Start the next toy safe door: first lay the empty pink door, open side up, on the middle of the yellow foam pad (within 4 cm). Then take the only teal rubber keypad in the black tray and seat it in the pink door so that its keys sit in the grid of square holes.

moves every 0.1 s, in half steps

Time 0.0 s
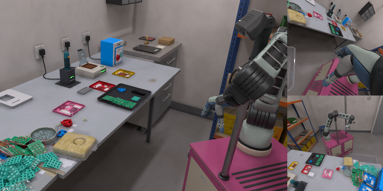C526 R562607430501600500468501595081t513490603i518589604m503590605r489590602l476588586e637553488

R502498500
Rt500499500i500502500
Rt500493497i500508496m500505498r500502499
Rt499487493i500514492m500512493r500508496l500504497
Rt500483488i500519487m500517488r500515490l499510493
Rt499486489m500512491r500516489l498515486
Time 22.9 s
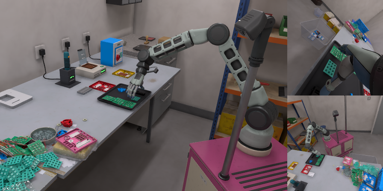C526 R502661584500600500455500411081t513472592i517606593m503606594r490607591l475601574e602569586

hold
hold
Rt500501501i500499501m500499501
Rt499504504i498495505m500484504r499490504l499500500
Rt501509507i497489508m500449497r499461506l501480513
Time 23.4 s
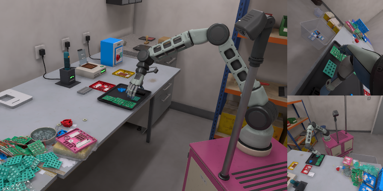C526 R502661584500600500455500411081t513475595i516604596m503596597r489600594l475600576e602569586

Rt500513509i496485509m501439479r501433484l504449510
Rt500513507i497487506m502453467r502441463l507436485
Rt500509504r502469464l506454465
Rt499504502l502483468
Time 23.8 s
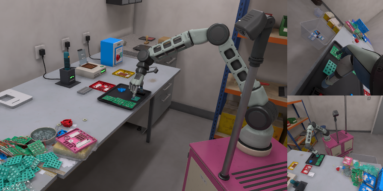C526 R502661584500600500455500411063t513488603i513589603m505538567r491534562l482533560e602569586

Ri500499501m501498495l500499485
Rt500501500m500499496r501500498l500500495
Rm500499497r501500496l501500497
Rt500504502i500498501r500500496
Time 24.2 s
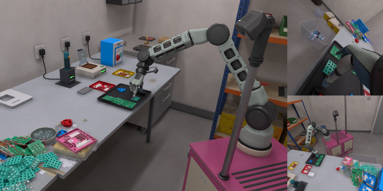C526 R502661584500600500455500411061t513489603i513589604m505537562r492534557l482533551e602569586

R500500500t500509501i500492501
R498504500t500512496i500489496
R498506500t500512490i500488491
R498508500t501512495i500491498
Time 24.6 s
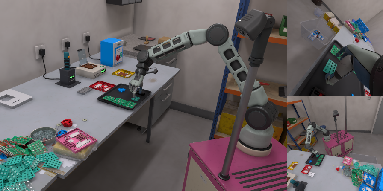C526 R501663584500600500455500411038t513505598i513574599m505536562r491534556l482533550e601570586

R498508500t500498500i500501499
R498508500502498502500t500499497i500499496
R500506500t500508497i501491498m500500499r500500499
R500508500t500499499i500502500m501500500
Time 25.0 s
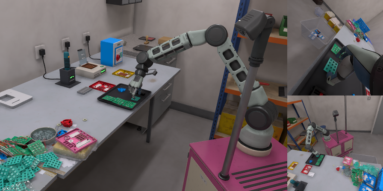C526 R501665585500600500456500410031t513509597i513569598m505536562r491534555l482533550e600571587

R498508500t500501499i500499499m500500501
R498508500t500510499i501488496m500500499r500500498l500500499
R500508498t499499497i499501497m499500500r500500501l500500501
R500508498t500506499i500496499m500500499r500500499l500500499
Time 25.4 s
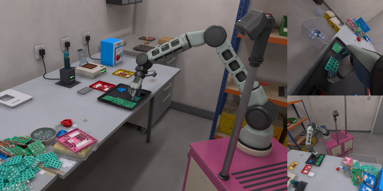C526 R500667585500600500456500410028t513511595i513567596m505536562r492533555l482533550e599572588

R500508498t500493498i499509499r500500501l501500500
R502508500t500495499i500505499m500500501
R502506500m500500501l500500501
R502502500
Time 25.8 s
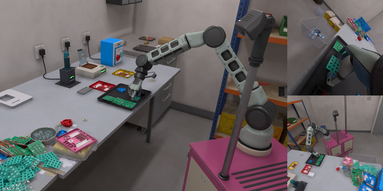C526 R500669585500600500456500410035t513507594i513572595m505536562r492533555l482533550e598573588

R502502498
R502502498
R502502498
R502496498
hold
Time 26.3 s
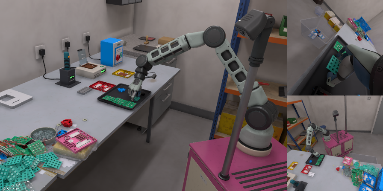C526 R500670585500600500456500410036t513506594i513573595m505536562r492534555l482533550e598573588

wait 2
R502498500
hold
Rt500504497i500495497
hold
Rt500504497i500495497
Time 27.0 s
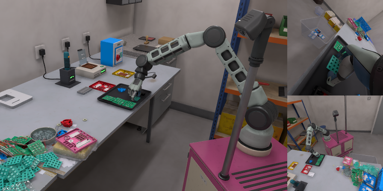C526 R500670585500600500456500410031t513509592i513569592m505536562r492534555l482533550e598573588

Rt500504498i500497499
Ri501495500
Rt501505500i501495500
Rt500501500i500499500
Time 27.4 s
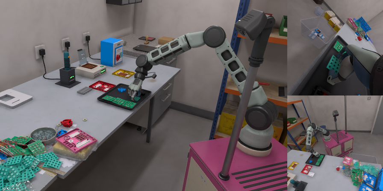C526 R500670585500600500456500410027t513512591i513566592m505536562r492534555l482533550e598573588

Rt500503500i500497499m500500499r500500499l500500499
R500500498t500504499i500496499m500500497r500500497l500500498
Rt501505499i501495499l501500498
R502500498t501506499i501494499m500500497l501500498
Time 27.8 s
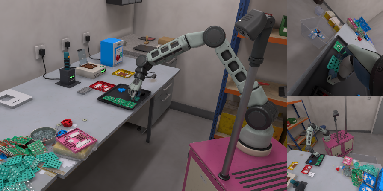C526 R500670585500600500456500410026t513512591i513565591m505536560r492533553l482533548e598573588

Rt500506499m500500497r500500498l501501498
Rr500500498
Rm500500497r500500498l500500498
hold
Rm500500498r500500498l500500498
Rm500500498r500500498
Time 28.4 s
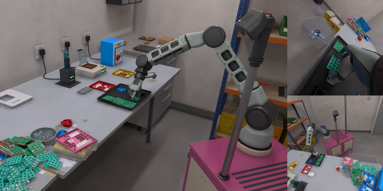C526 R500670585500600500456500410026t513512591i513565591m505537555r492533550l482534545e598573588

R502498498
R502492498
R502482500m500501499r500501499l500501499
R500468500
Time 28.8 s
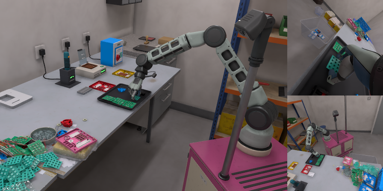C526 R500667585500600500456500410026t513512591i514565592m505537553r492534548l482534544e599573588

R500458496
R499448492
R495442484500504500500r500501499l500501499
R486438471498510500500
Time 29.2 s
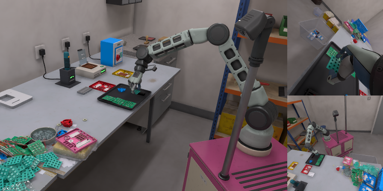C526 R499656583500600500454500411027t513512591i514565592m505538553r492535547l482535543e601569585

R477444453498518500500
R470454436500526500500
R465470424500532500500
R463484422500534500500
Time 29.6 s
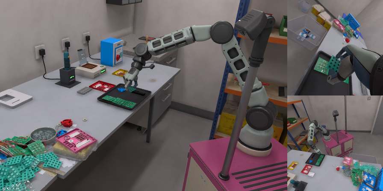C526 R492648569500600499436500423027t513512591i514565592m505538553r492535547l481536543e602564576

R463492424500536500500
R467494428500536502500
R469492430500536502500
R469494434498536500500
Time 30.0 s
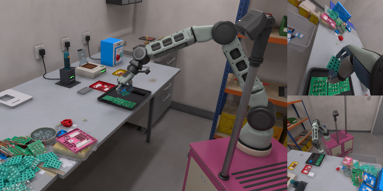C526 R484647553501600499418500443027t513512591i514565592m505538553r492535547l481536543e600561564

R470494436498536500500
R470492436500536500500
R470492436500536502500
R470494438500538502500
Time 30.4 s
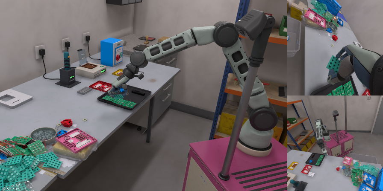C526 R477647540500600498405499468027t513513591i514565592m505538553r492535547l481536543e597560551

R472496438500538500500
R472494438500536500500
R472494438500536500500
R472494436500536500500
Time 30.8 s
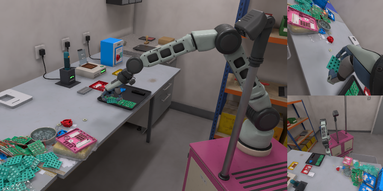C526 R470646527500600497400500495027t513513591i514565592m505538553r492535547l481536543e594562532

R472494438500536500500e485524395
R472494438500536500500e485532395
R469492434500536500500e483538401
R467494432500538500500e479546405
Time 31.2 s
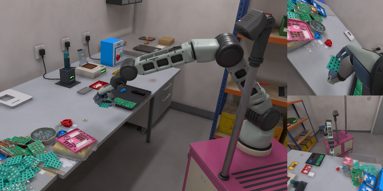C526 R463645513500600496403501522027t513513591i514565592m505538553r492535547l481536543e590569510

R467494432500538502500
R467494430500536502500
R465494424500536500500
R460494417500538500500
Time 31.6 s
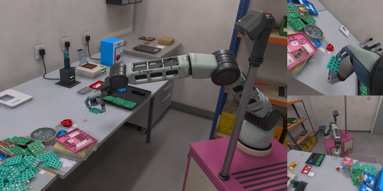C526 R454644497499600496413501549027t513513591i514565592m505538553r492535547l481536543e584582493

R460496415500534500500
R460502413500528500500
R464514420500518500500
R472530436
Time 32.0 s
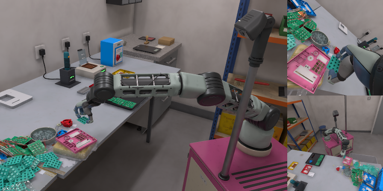C526 R445647479499600496423502563026t513513591i514565592m505538553r492535547l481536543e572603485

R479538459
R490542477
R497534492
R502522498
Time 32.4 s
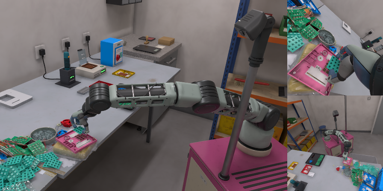C526 R443655475499600496423502563026t513513591i514565592m505538553r492535547l481536543e568612485

R502512500
R502504498
hold
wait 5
R502498502
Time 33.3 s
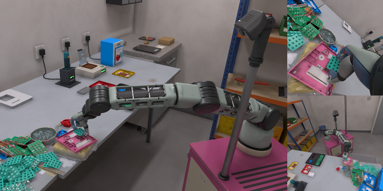C526 R443657475499600496422502563026t513513591i514565592m505538553r492535547l481536543e568612484

hold
hold
hold
R504500502
R504504502498502502500
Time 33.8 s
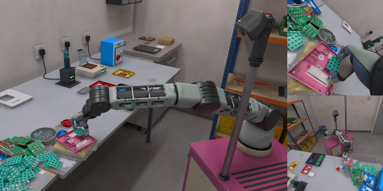C526 R443657475499600496423502563026t513513591i514565592m505538553r492535547l481536543e568611484

R504506502
R504508502
R504510504498502500500
R502508502
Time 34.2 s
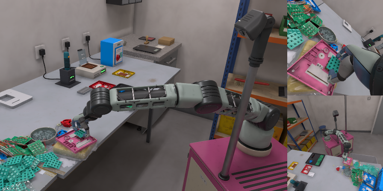C526 R444659476498600495423502564026t513513591i514565592m505538553r492535547l481536543e569610483

R502508502
R502508500t501506498r499501500
R502504500
R502502500
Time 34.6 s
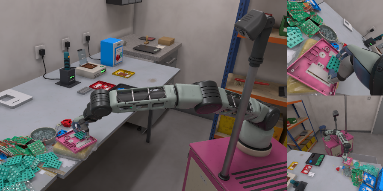C526 R444661476498600494424502564026t514514591i513566592m505538553r491536547l481536543e569611482

R502502500
R502502500
R502502500
hold
